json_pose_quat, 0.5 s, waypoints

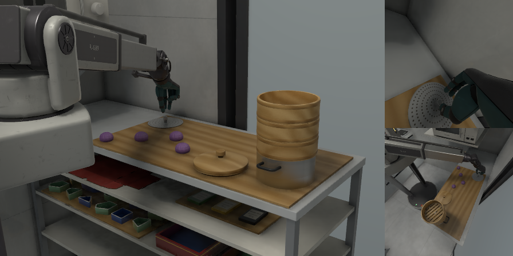R 722 565 70, 0 0 -100, 82 57 0, 26, tips 15 27 122, 23 68 123, 6 68 123, -9 31 78, -18 33 70. Base. Camera -195 -826 523, 57 76 -31, 79 -61 -2
{"arm": {"position": [0.722, 0.565, 0.070], "rotation": [0.001, 0.463, 0.887, 0.002], "gripper": 0.026, "thumb": [0.015, 0.027, 0.122], "index": [0.023, 0.068, 0.123], "middle": [0.006, 0.068, 0.123], "ring": [-0.009, 0.031, 0.078], "little": [-0.018, 0.033, 0.070]}, "base": [0.000, 0.000, 0.000]}

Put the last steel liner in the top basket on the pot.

{"arm": {"position": [0.722, 0.563, 0.035], "middle": [0.006, 0.069, 0.123], "ring": [-0.009, 0.032, 0.078], "little": [-0.018, 0.032, 0.071]}}
